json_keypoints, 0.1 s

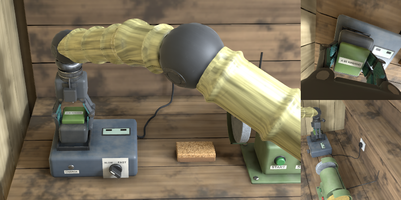R 987 -175 129, 1 0 -100, -71 -71 -1, 74. Camera 55 521 930, 57 -62 -54, -73 -68 1
{"arm": {"points": [985.9, -175.8, 248.6, 1019.8, -142.4, 128.8, 953.4, -208.5, 128.3]}}

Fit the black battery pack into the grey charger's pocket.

{"arm": {"points": [985.4, -175.4, 245.2, 1013.0, -148.3, 125.4, 959.2, -201.8, 124.9]}}
